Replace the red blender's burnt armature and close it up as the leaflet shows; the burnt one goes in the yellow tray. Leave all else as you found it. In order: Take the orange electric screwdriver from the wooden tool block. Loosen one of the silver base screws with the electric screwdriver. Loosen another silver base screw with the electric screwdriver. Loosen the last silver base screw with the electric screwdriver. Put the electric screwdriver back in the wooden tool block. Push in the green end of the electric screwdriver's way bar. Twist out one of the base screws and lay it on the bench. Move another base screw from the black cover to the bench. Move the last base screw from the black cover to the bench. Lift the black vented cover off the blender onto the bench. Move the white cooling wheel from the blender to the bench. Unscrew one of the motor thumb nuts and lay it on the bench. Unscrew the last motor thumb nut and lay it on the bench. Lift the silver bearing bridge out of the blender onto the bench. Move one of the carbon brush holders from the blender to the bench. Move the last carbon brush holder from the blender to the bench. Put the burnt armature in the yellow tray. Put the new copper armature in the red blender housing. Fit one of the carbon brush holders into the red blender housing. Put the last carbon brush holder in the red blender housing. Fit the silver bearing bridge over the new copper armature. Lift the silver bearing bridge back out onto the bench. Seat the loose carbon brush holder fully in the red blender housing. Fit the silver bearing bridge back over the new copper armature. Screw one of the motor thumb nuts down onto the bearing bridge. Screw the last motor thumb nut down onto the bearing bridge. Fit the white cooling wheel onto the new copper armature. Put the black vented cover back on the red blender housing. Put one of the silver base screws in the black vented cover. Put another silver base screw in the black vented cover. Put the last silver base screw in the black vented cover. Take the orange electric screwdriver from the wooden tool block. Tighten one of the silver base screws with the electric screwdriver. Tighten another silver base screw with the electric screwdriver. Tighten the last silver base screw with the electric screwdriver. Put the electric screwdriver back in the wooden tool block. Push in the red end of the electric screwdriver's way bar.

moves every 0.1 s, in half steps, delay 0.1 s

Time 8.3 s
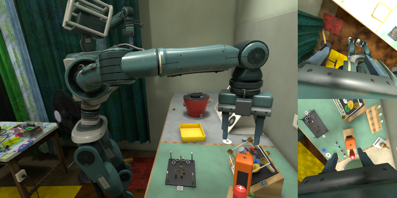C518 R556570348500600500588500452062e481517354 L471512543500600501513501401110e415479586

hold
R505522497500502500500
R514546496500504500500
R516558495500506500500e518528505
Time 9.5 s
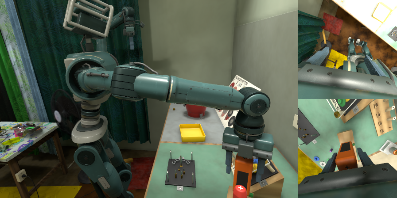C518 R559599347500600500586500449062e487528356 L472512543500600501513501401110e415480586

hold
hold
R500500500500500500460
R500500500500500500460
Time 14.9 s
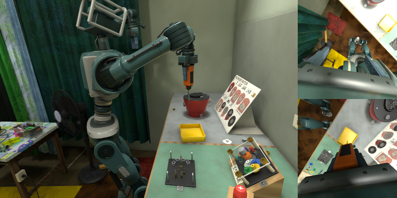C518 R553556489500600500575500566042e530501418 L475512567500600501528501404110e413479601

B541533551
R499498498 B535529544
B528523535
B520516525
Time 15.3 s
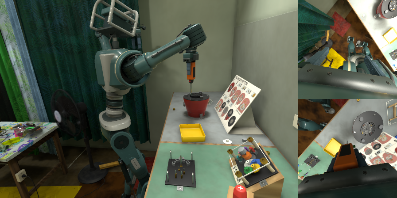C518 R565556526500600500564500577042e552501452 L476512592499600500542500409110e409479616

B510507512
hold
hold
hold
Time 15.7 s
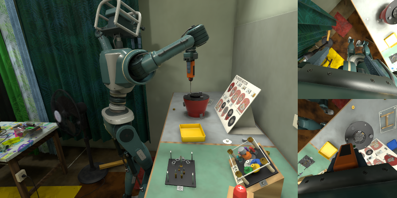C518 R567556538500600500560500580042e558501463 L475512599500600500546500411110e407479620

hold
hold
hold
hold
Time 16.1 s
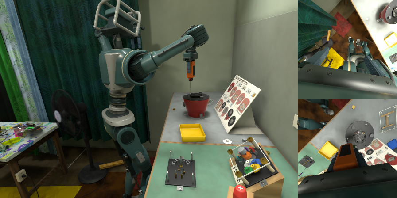C518 R566556537500600500560500580042e557501463 L475512599500600500546501411110e407479620

R498516504
R497534507
R496540505499498498500
R497532502
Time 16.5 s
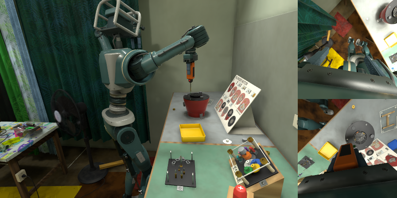C518 R566560538500600500561500580042e558502463 L475512599500600500546501411110e407479620

R498518501
R498506501
hold
hold
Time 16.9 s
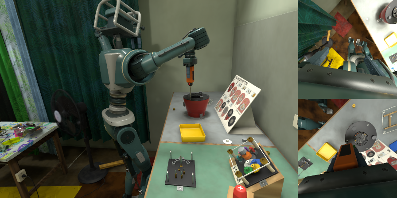C518 R566565538501600500560500580042e559504464 L475512599500600500546501411110e407479620

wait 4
R499502498
R501512497
R501520497
R501518497
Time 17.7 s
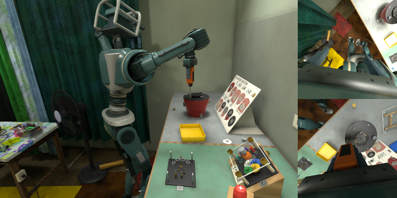C518 R566566538501600500560500580042e559505464 L475512599500600500546501411110e407479620

R499514498
R499516498
hold
hold
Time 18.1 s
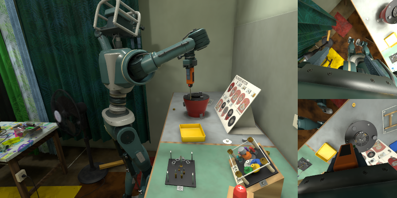C518 R566567538502600500560499580042e559505463 L475512598500600500546501411110e407479620

hold
R500514500
hold
hold
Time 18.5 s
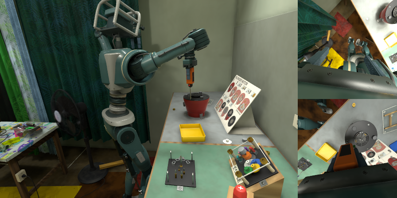C518 R566567538502600500560499580042e559505464 L475512598500600500546501411110e407479620

hold
hold
hold
hold
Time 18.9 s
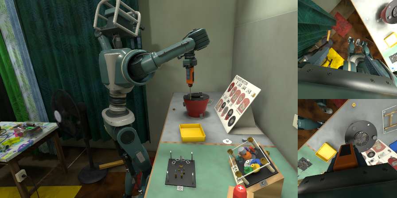C518 R566567538502600500560499580042e559505464 L475512598500600500546501411110e407479620

hold
R502514499
hold
hold
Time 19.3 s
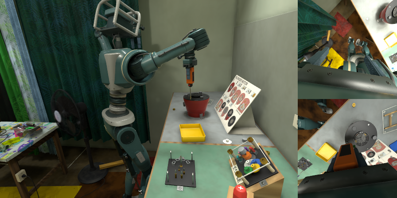C518 R566566538501600500560499580042e559505464 L475512598500600500546501411110e407479620

hold
hold
hold
hold
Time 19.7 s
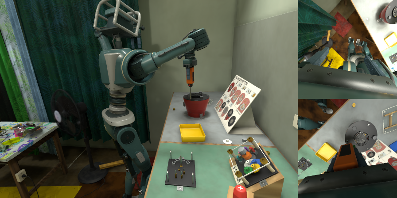C518 R566566538501600500560499580042e559505464 L475512598500600500546501411110e407479620

R499514498
hold
hold
hold
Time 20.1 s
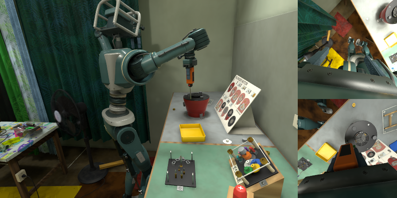C518 R566566538502600500560499580042e559505464 L475512598500600500546501411110e407479620

R502494499
R502478499
R500474500
R497484499
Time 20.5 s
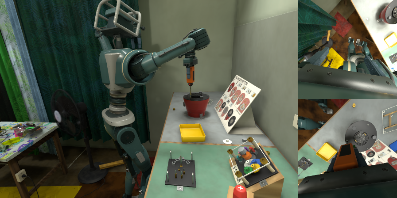C518 R566564538501600500560500580042e559505463 L475512599499600500546501411110e407479620

hold
hold
hold
R500498500
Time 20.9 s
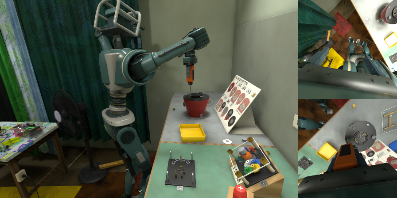C518 R566563538501600500560500580042e559504463 L475512599499600500546501411110e407479620

R503490515
R510474544
R515470574
R518480593
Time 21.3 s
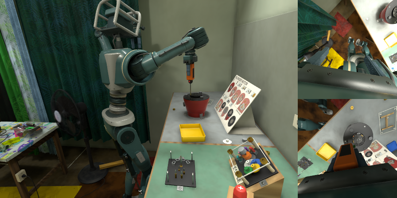C518 R567560543501600500560500580042e559503467 L475512598500600501546501411110e407479620

R521496601500500500500
R521508601
R518520589
R514530565
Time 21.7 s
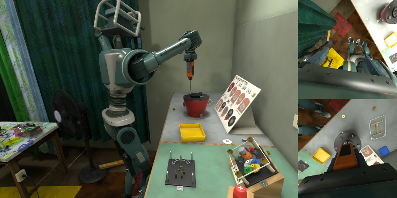C518 R572560564500600499560501580042e557505488 L475512599500600501546501411110e407479620

R508528538
R505514516
hold
R499498498
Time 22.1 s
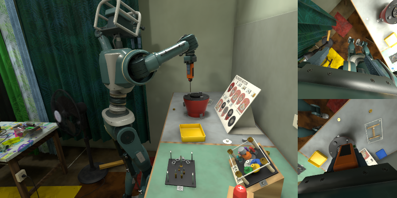C518 R574564571501600500560500580042e555509498 L475512599500600500546501411110e407479620

hold
hold
R500504500
R500514500
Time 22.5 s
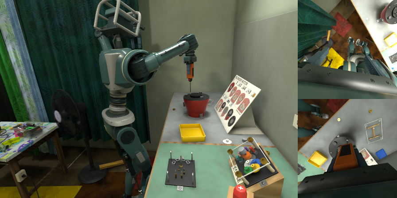C518 R573565571501600500560500580042e555509498 L475512599500600500546501411110e407479620

R499520498
R499518498
R499516498
R500516500
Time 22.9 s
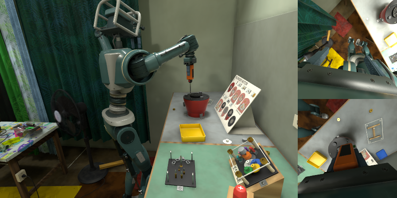C518 R573567571501600500560499580042e556510498 L475512598500600500546501411110e407479620

hold
hold
hold
hold
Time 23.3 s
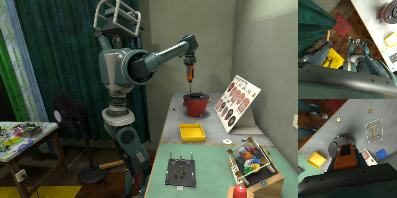C518 R573567571501600500560499580042e556510498 L475512598500600500546501411110e407479620

R500516500
hold
R500516500
R500514500
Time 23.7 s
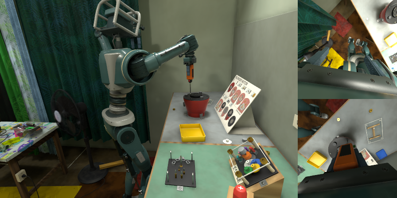C518 R573567571501600500560499580042e556510498 L475512598500600500546501411110e407479620

hold
hold
hold
hold
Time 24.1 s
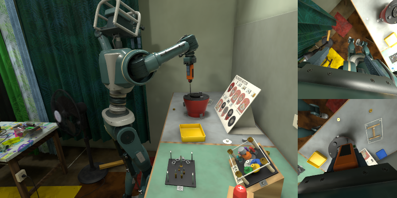C518 R573566571501600500560499580042e556510498 L475512598500600500546501411110e407479620

hold
hold
hold
hold
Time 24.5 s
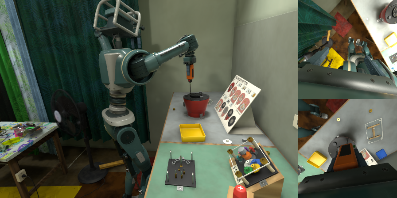C518 R573566571501600500560499580042e555510498 L475512598500600501546501411110e407479620

hold
R500516500
hold
R500516500
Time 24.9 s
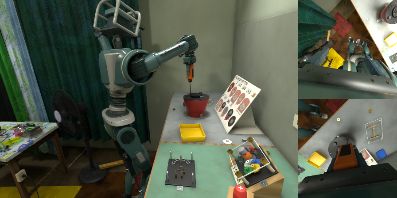C518 R573566571501600500560499580042e555510498 L475512598500600501546501411110e407479620

hold
hold
hold
R503514501
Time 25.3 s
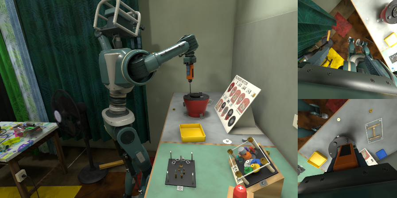C518 R573566571501600500560499580042e555510498 L475512598500600500546501411110e407479620

hold
R500514500
hold
hold
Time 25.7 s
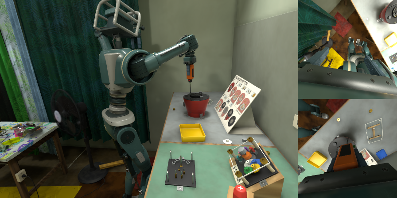C518 R573566571501600500560499580042e555510498 L475512598500600500546501411110e407479620

hold
hold
R502516499
hold
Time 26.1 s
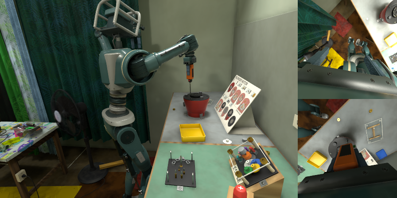C518 R573566571501600500560499580042e555510498 L475512598500600500546501411110e407479620

hold
hold
R500514500
hold
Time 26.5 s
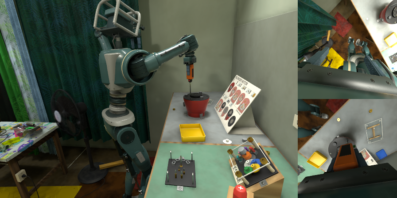C518 R573566571501600500560499580042e555510498 L475512598500600500546501411110e407479620

hold
R500494500
R502478499
R502474499
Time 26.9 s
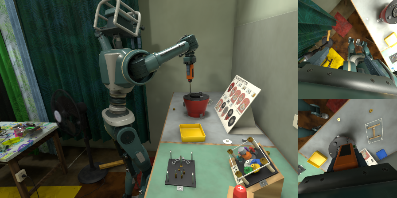C518 R573566571501600500560500580042e555510498 L475512599500600500546501411110e407479620

hold
R498494501
hold
R503496498
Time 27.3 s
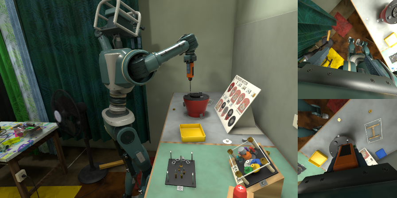C518 R573563571501600500560500580042e555509498 L475512599500600500546501411110e407479620

R520482480
R541468461
R563472444
R572490435
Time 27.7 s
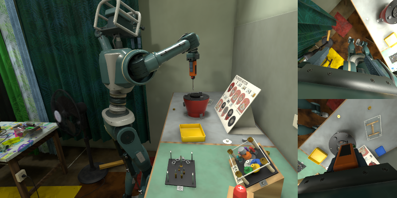C518 R579559566501600500560500580042e556508495 L475512599500600500546501411110e407479620

R576504430
R572514435
R558524447
R537530466
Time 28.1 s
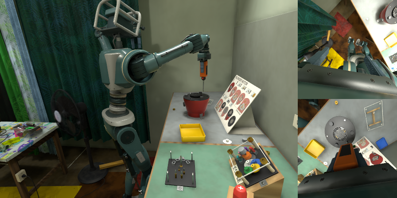C518 R594561552500600500560500580042e559510486 L475512598500600500546501411110e407479620

R518522483
R506508494
hold
hold
R500504500
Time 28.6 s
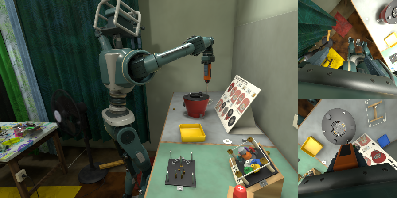C518 R598565548501600500560500580042e561512483 L475512599500600500546501411110e407479620

R503514501
R503520501
R500518500
R500514500
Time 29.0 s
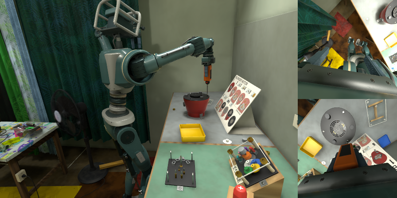C518 R598567548501600500560500580042e561514483 L475512599500600500546501411110e407479620

R500516500
hold
hold
hold
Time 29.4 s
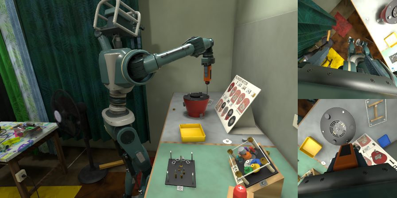C518 R598567548501600500560500580042e561514483 L475512598500600500546501411110e407479620

hold
hold
hold
hold
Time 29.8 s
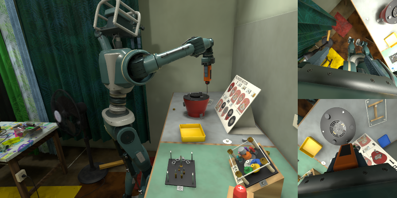C518 R598567548501600500560500580042e561514483 L474512598500600500546501411110e407479620

hold
R502516499
hold
hold
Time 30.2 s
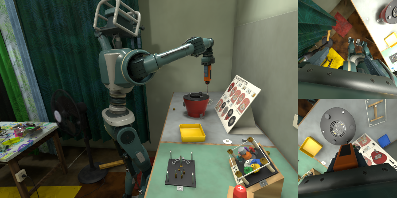C518 R598567548501600500560499580042e561514483 L474512598500600500546501411110e407479620

hold
hold
hold
R500516500
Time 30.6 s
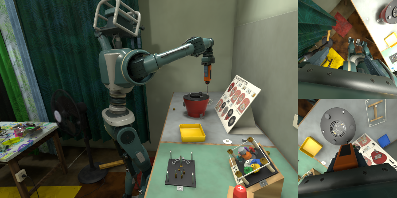C518 R598567548501600500560499580042e561513483 L474512598500600500546501411110e407479620

hold
hold
hold
hold
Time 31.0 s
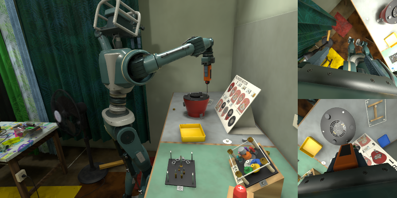C518 R598566548501600500560499580042e561513483 L475512598500600500546501411110e407479620

hold
hold
R503516501
hold
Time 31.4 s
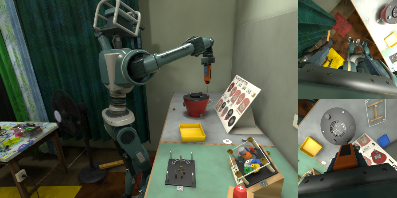C518 R598566548501600500560499580042e561513483 L474512598500600500546501411110e407479620

hold
hold
hold
hold
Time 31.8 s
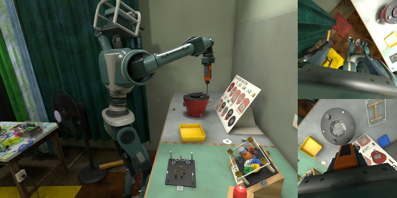C518 R598566548501600500560500580042e561513483 L475512598500600500546501411110e407479620

hold
hold
hold
hold
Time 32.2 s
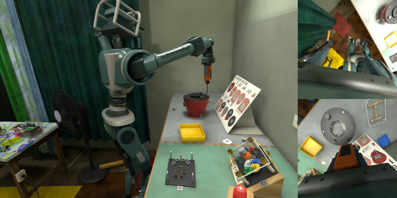C518 R598566548501600500560500580042e561513483 L475512598500600500546501411110e407479620

R500496500
R500480500
R500476500
hold
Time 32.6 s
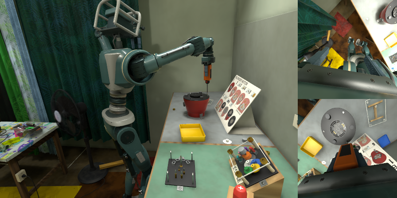C518 R598565548501600500560500580042e561513483 L475512599499600500546501411110e407479620

hold
hold
hold
hold
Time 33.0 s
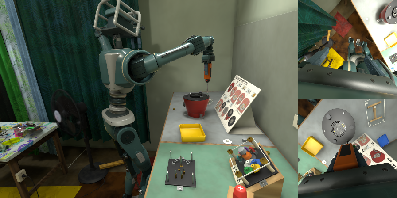C518 R598563548501600500560500580042e561512483 L475512599500600500546501411110e407479620

R501480466500520500500
R506466429500542500500
R509466401500554500500
R507482395500556500500
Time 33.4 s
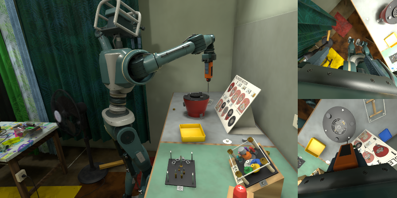C518 R599560542501600500571500571042e561510477 L475512599500600500546500411110e407479620

R508490392500556500500
R509492391500556500500
R508494389498558501500e481496410
R508496389498558501500e477498414
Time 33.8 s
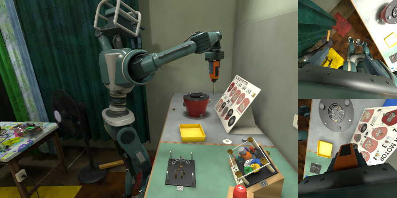C518 R600557519501600500593499537042e560509456 L475512599500600500546500411110e407479620

R507498390500558500500e475506416
R508500392500556500500e471510421
R509504391500556500500
R508506396500554500500
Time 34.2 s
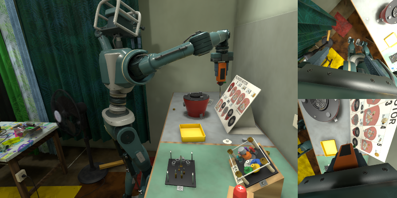C518 R602558496500600500600500495042e554510438 L475512599500600500546501411110e407479620

R506516415498546501500
R505522439498536501500
R502516470500520500500
R501504490
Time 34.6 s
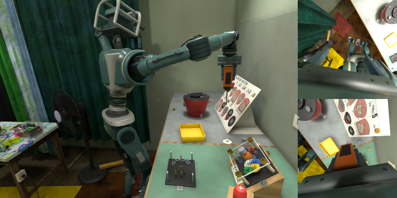C518 R603562477499600500592501460042e549515426 L475512598500600500546501411110e407479620

R500498500499500498500
hold
hold
B500500499
